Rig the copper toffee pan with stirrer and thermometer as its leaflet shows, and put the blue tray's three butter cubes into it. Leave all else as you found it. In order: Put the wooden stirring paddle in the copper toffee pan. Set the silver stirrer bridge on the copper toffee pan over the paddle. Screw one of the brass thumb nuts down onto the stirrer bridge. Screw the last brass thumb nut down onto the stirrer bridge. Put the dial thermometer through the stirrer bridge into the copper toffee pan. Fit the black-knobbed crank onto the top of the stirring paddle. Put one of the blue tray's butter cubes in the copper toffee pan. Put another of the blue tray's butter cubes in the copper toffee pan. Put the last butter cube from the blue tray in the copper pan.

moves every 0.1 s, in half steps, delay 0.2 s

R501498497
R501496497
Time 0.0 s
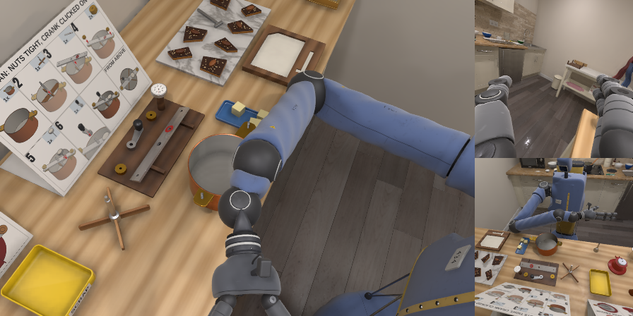C558 R512666255507507401403478491153t500408677i515590678m485590678e559704428

R501488497e503492501
R501476497e503480503
R502466495e501468502
R500460496e501464502
R501450497e500458500
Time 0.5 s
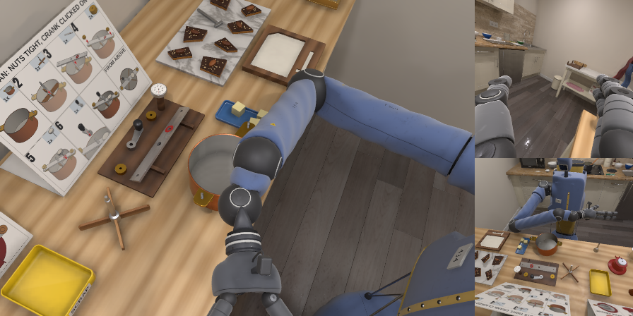C558 R512662255507507401403478491153t500408677i515590678m485590678e559699428

R501448497e501456502
R501458497e501462502
R501464497e503470501
R501462497e503466501
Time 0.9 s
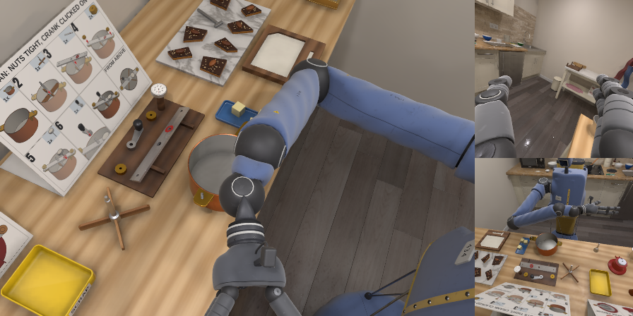C558 R512651255507507401403478491153t500408677i515590678m485590678e558689428

R500458496e503460501
R500454496e501458502
R501460497e501464502
R501468497e503472501
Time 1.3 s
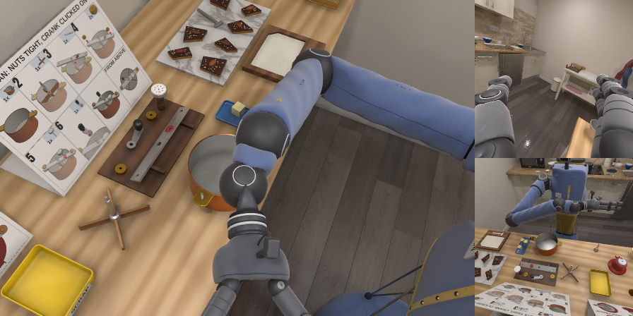C558 R512643255507507401403478491153t500408677i515590678m485590678e558680428

R501462497e503466501
R502456495e503460501
R502454495e501458502
R501460497e501464502
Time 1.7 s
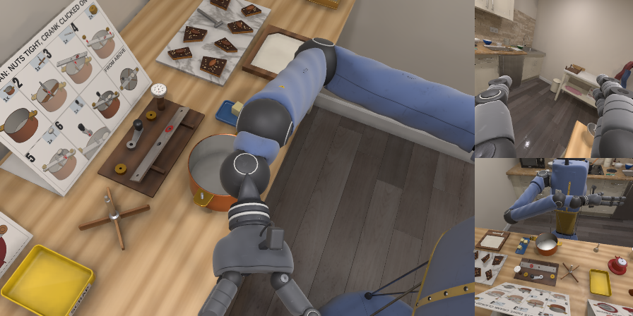C558 R512634256507507401403478491153t500408677i515590678m485590678e558672428

R499466498e503470503
R501462497e503466501
R502460495e503462501
R502458495e503460501
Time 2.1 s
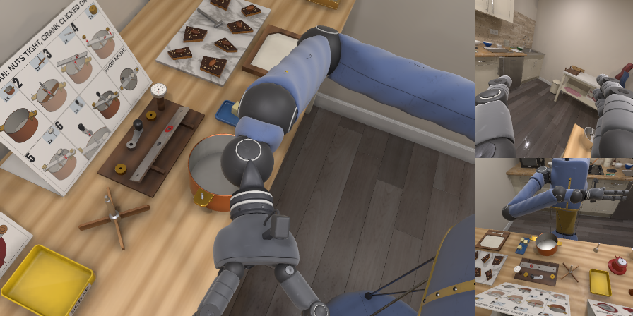C558 R512626256507507401403478491153t500408677i515590678m485590678e558664428

R501460497e503462503
R501470497e504468505
R501482497e503480503
hold
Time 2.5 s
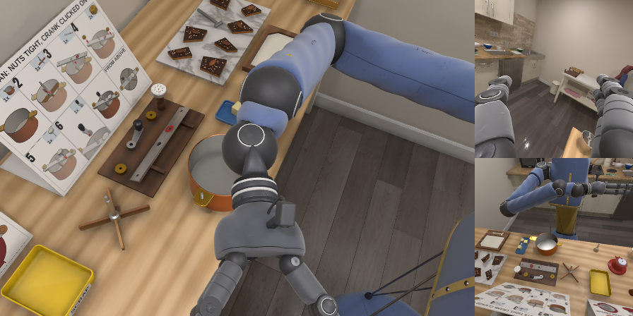C558 R512617255507507401403478491153t500408677i515590678m485590678e559655428

R500496496
R500498496
hold
hold
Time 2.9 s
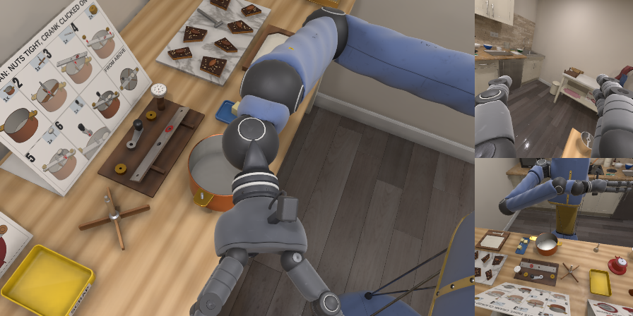C558 R512616255507507401403478491153t500408677i515590678m485590678e559654428

R483508516503500503500t500504500i500496500m500496500
R462520540509500507500t500512500i500488500m500488500
R446538557521498513500
R439556562532498519500t500510499i500490499m500490499
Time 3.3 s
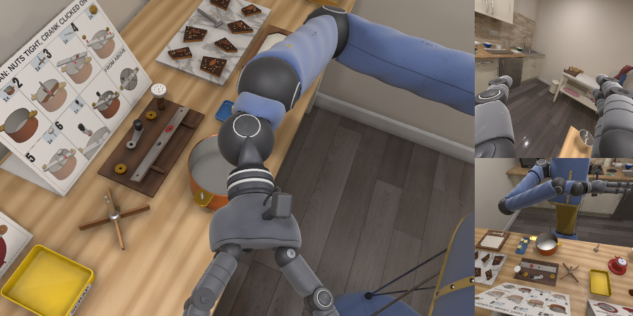C558 R508618260507510401403476491150t500413677i515585679m485585679e560652431

R441556560541498524500t500508499i500490499m500490499e501410513
R445554556548498526500t500507500i500489500m500489500e493400499
R449550550550498527500t500506500i500488500m500488500
R457542546553500528500t500506500i500488500m500488500
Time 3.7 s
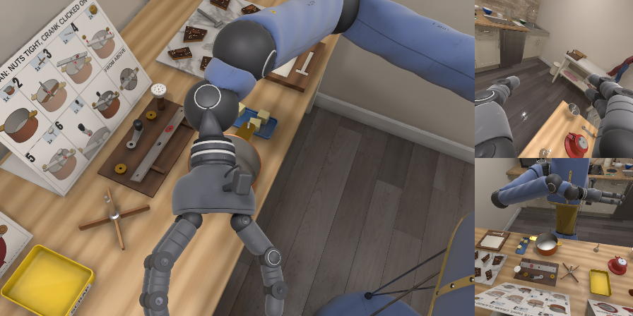C558 R494632275505538408409464480123t500426676i515571678m485571678e561633434

R457540546555498529500t500507500i500488500m500488500
R455542547558496530500t500508500i500488500m500488500
R451544549557496532500t500508500i500488500m500488500
R452546551557496532500t500509500i500488500m500488500e500370444
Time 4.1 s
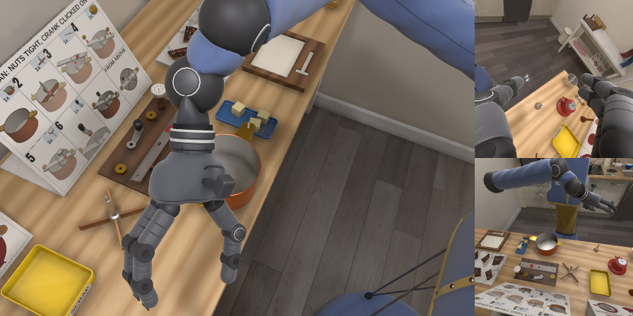C558 R484643287495570428418456463101t500434677i515556678m485556678e561603429

R449550554557494532500t500509500i500489500m500489500e500382437
R446552557557492532500t500510500i500495500m500495500
R440556564554488531500t500509500i500496500m500496500
R437558568549486529500t500511500
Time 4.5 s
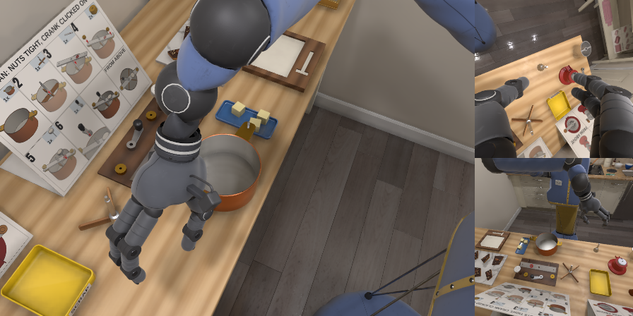C558 R472654301479590461431458441077t500444677i515544678m485544678e561579418

R433560574539484520500t500503500i500497500m500497500e487474460
R432560576529480507500t500513498i500488498m500488498e482496468
R429560578520478490500t500501500i500499500m500499500e469516463
R426564577513478475500t500514498i500492499m500492499e453526440
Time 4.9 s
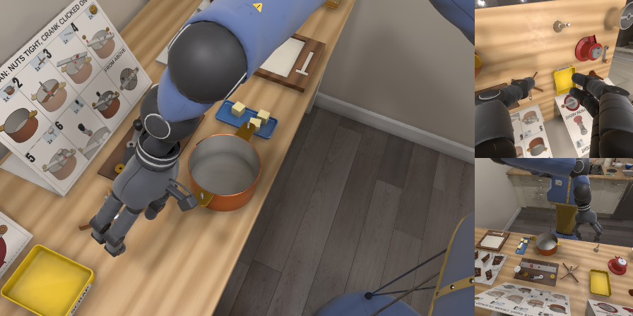C558 R455669321472595484448471420058t500457676i515537677m485537677e559573409

R428562571512478471500t500499501i500505501m500505501e443524411
R436560564515482474500
R447554555518486481500
R462546540514492492500
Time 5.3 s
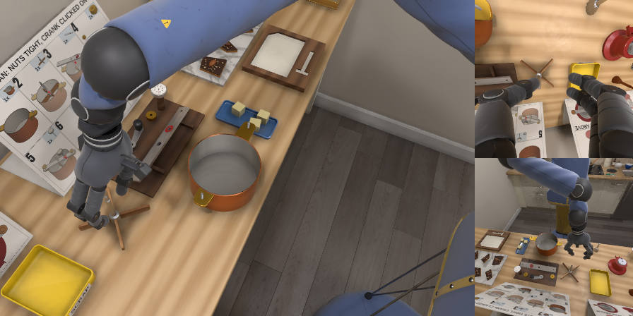C558 R442682336493599489456487411057t500459676i515539678m485539678e547578392

R478536525510496498500
R493518509i500501500m500501500
hold
hold
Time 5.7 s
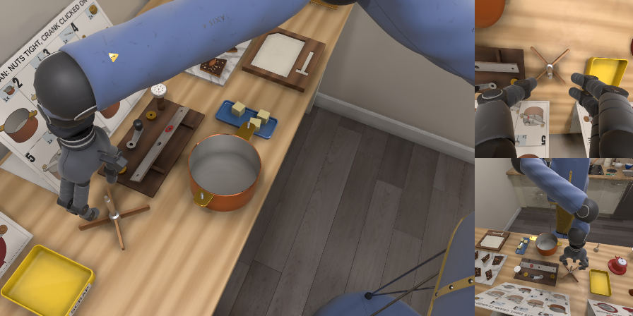C558 R436690342498600495459495409062t500457677i515541678m485541678e542583382

hold
hold
hold
R502498499
hold
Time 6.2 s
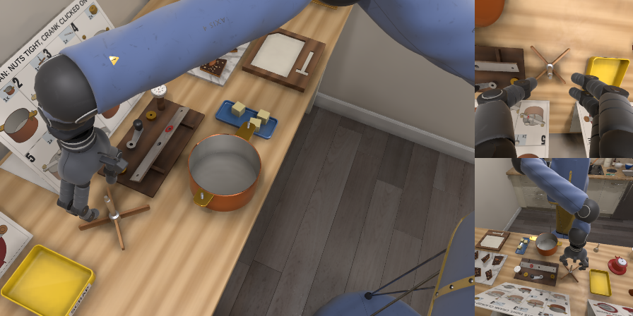C558 R436690342498600496459495409062t500457677i515541678m485541678e542583382

R504496498
hold
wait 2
R505516496
R508534494
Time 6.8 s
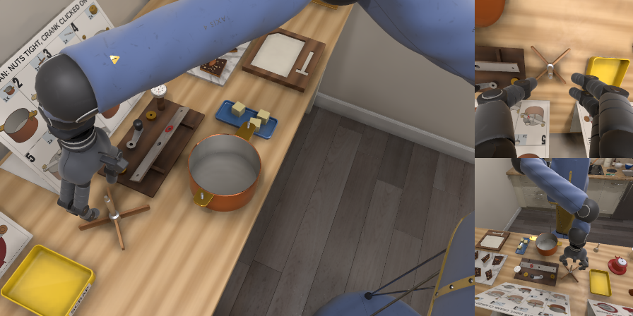C558 R436689342497600496459495409062t500457677i515541678m485541678e542583383

R508534494500498500500
R507524497
R505514496
R503512497
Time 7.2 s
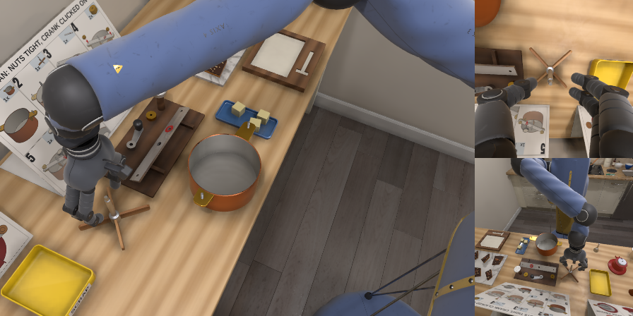C558 R437696342498600496460495409062t500457677i515541678m485541678e541586385

R503524497
R503542497e490526498
R501554497
R501558497
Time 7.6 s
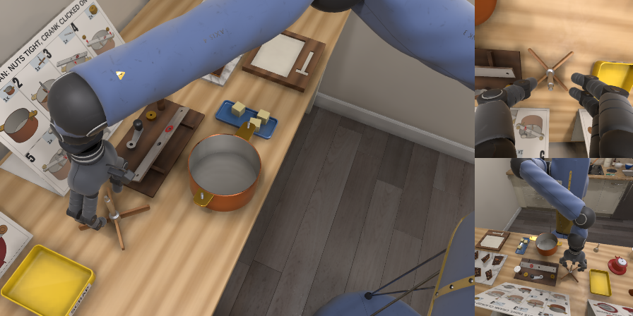C558 R438701341498600495460495409062t500457677i515541678m485541678e540590385

R502554499
R502544499
R504530498
R503522497
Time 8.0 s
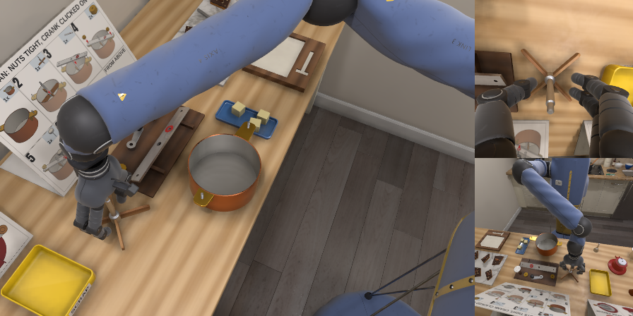C558 R438715342498600496460495409062t500457677i515541678m485541678e538597386

R501516497
R501514497
R502508499
hold
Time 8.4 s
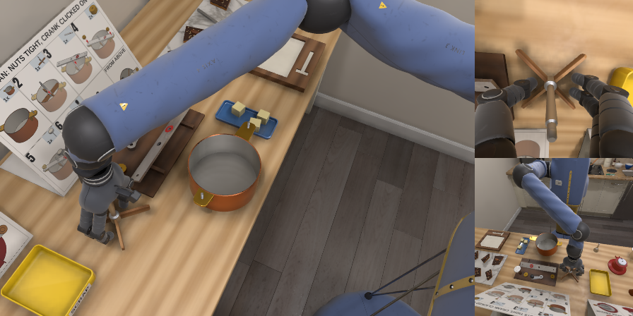C558 R438719341498600496460495409062t500457677i515541678m485541678e538600386

R501502497
hold
Rt500504500i500496500m500496500
R501498497t500505500i500495500m500495500
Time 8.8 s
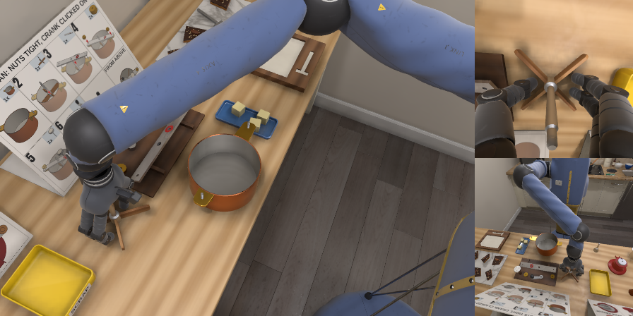C558 R438720341498600496460495409062t500457677i515541678m485541678e537600386

R501496497i500495500m500495500
Rt500505500i500495500m500495500
Rt500505500i500495500m500495500
Rt500505500i500495500m500495500
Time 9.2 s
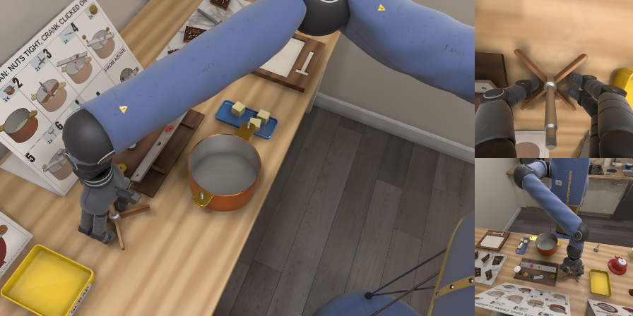C558 R438719341498600496460495409053t500461677i515537678m485537678e538600386

Rt500505500i500495500m500495500
Rt500505500i500495500m500495500
Rt500505500i500495500m500495500
Rt500505500i500495500m500495500
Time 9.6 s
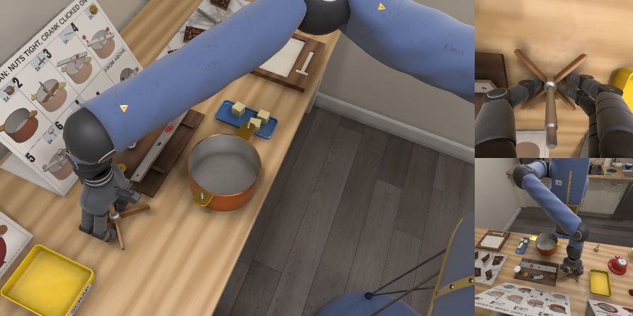C558 R438719341498600496460495409042t500467677i515531678m485531678e538600386

Rt500505500i500495500m500495500
Rt500499500i500500499m500495500
Rt500501500i500499500m500499500
Rt500507498i500495499m500496499
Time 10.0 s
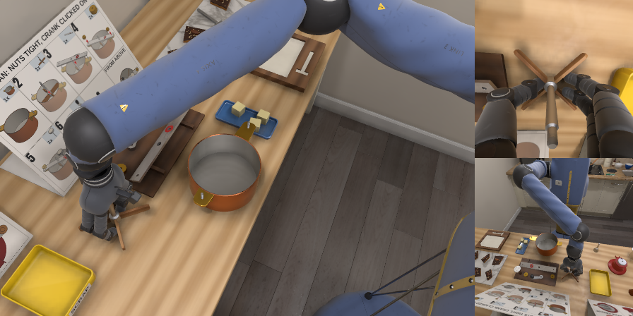C558 R438719341498600496460495409033t500471677i515527678m485526678e538600386

R502498499t500514496i500490498m500493498
hold
R501496497m500491497
R501488497i500491497
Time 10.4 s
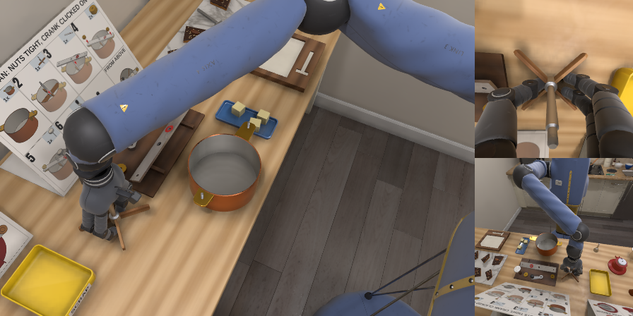C558 R438719342498600496460495409030t500473677i515526678m485525678e538600386

R501478497t500512496
R502464499i500490497m500491497
R502452499e502476490
R502448499t500514495i500490497m500490497e503472488
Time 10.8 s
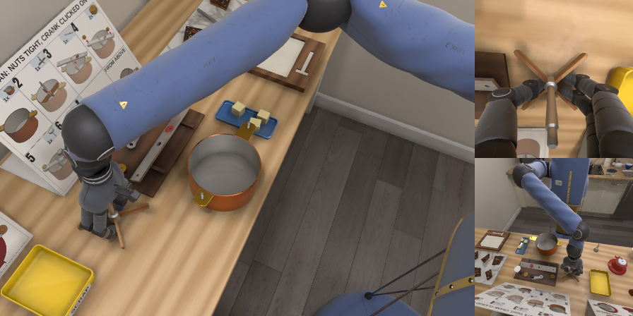C558 R438715341498600495460495409030t500473677i515526678m485525678e538598387

R503456497t500515495i500488497m500489497
R501474497t500516494m500488496
R500490500
Ri500488496
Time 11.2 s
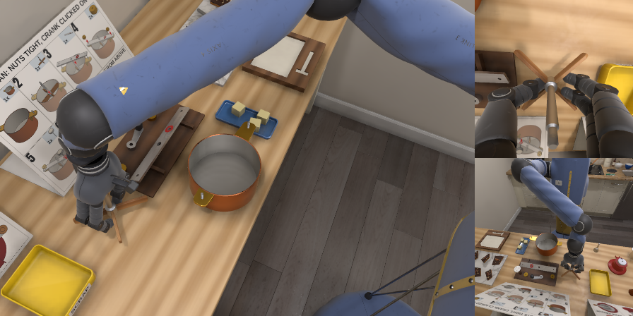C558 R438707341497600495460495409029t500474676i515526678m485525678e540592386

hold
hold
hold
R503496497
hold
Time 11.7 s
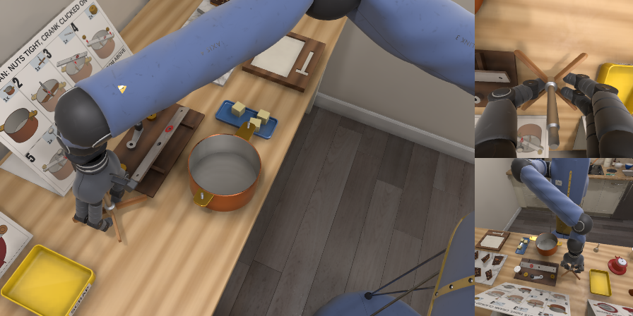C558 R438707342498600495460495409029t500474676i515525678m485525678e540592386

R501496497
hold
hold
R512468502501496502500
R522438506500492504500
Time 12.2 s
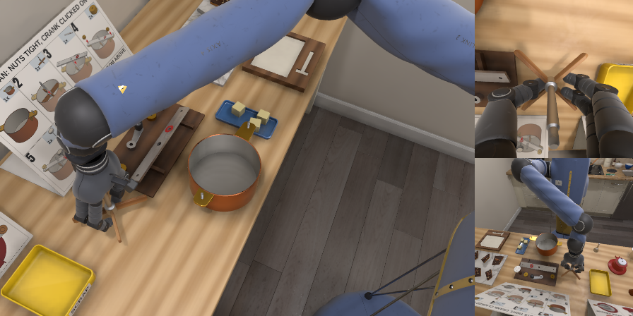C558 R438707341498600495460495409029t500474676i515525678m485525678e540592386

R544422516502484514500
R564424523506478524500e569428592
R580434531508476529500e583430604
R589448532510474533500e591442609
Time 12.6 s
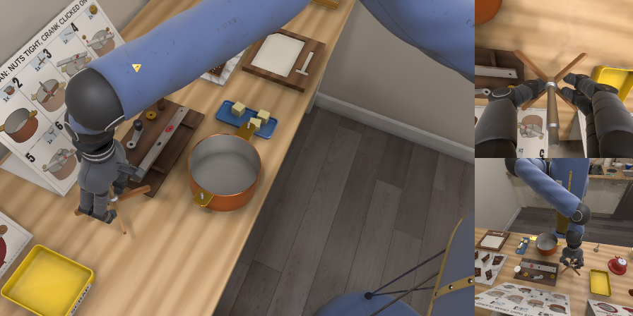C558 R444695344490599497469494405029t500474676i515525678m485525678e551578400

R597462535512472528500e592452600
R606472540511468511500e583460578
R612484544509464490500e571468559
R611498547505464470500e549478538
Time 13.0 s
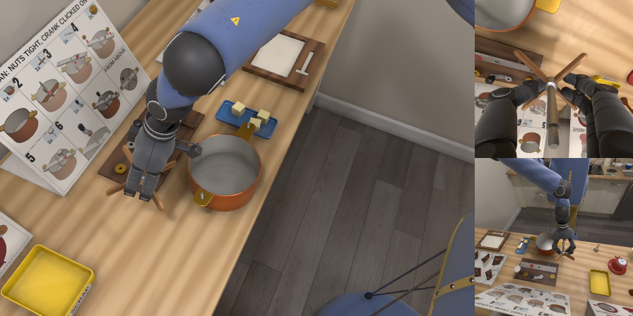C558 R464684352468595501491498400029t500474676i515525678m485525678e571566421

R607506548500466459500e532486525
R603516548498468460500e525496524
R591524542498474468500e522506526
R571530531499484481500e515514526
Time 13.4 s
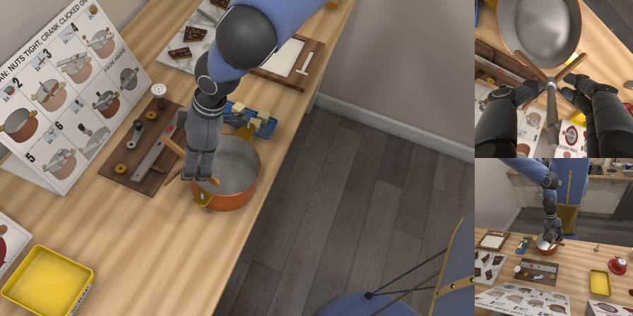C558 R489685363488599497517499401029t500474676i515525678m485525678e582561429

R545526518498492490500e509516520
R519514505
hold
hold
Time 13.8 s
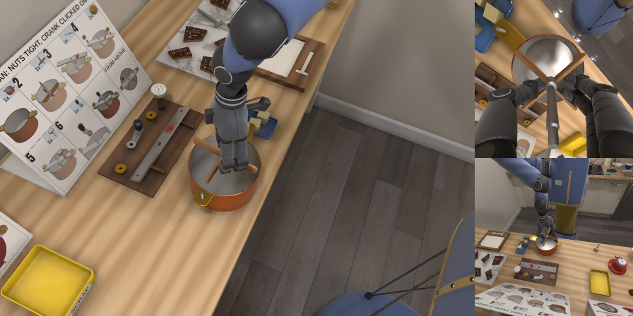C558 R503691369500600495528495404029t500474676i515525678m485525678e585563434

R499496498502500499500
hold
hold
hold
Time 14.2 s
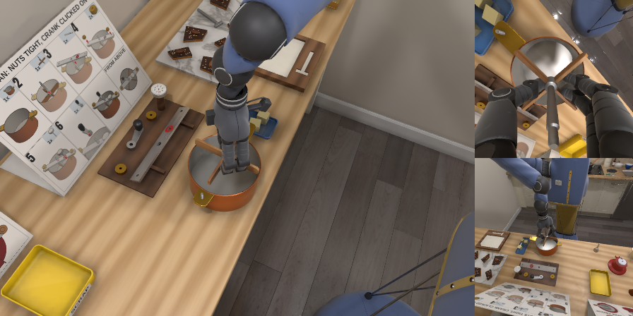C558 R503691369501600495528495404029t500474676i515525678m485525678e585563433

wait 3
R500496496
hold
hold
R497510499
R496520502
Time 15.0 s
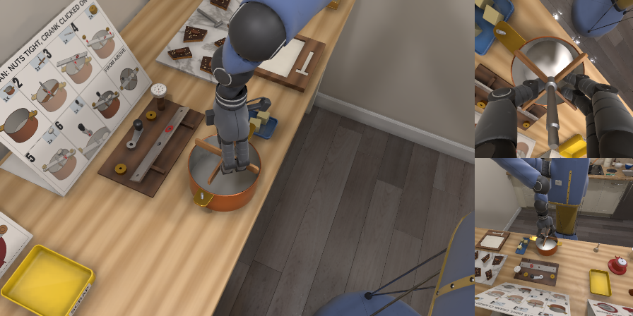C558 R503691369501600495528495404029t500474676i515525678m485525678e584563433

R496518502
R498514501
R501524497
R503538497
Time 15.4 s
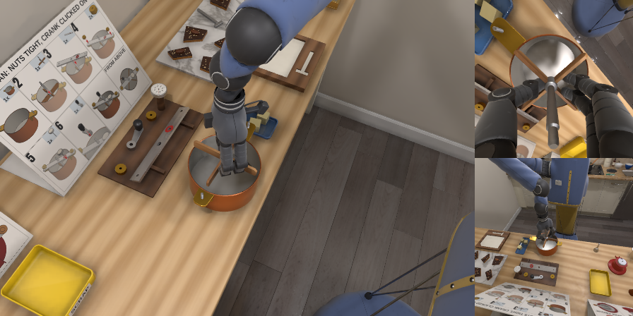C558 R502695370501600495528495404029t500474676i515525678m485525678e583566434

R501550497e482532503
R501556497e479536502
R502554495e480538504
R501550497e483536505
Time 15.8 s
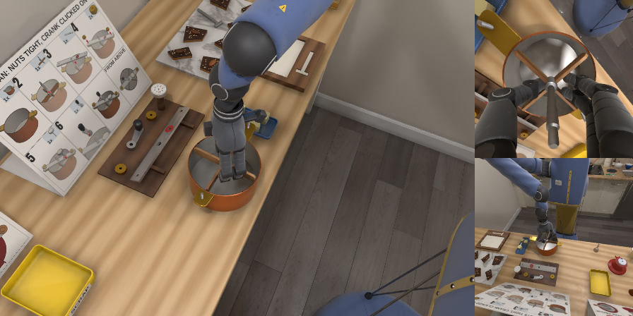C558 R502705370501600495528495404029t500474676i515525678m485525678e579573434

R502538499e486530504
R501524497e491522504
R503516497e493518503
R501512497e494514502
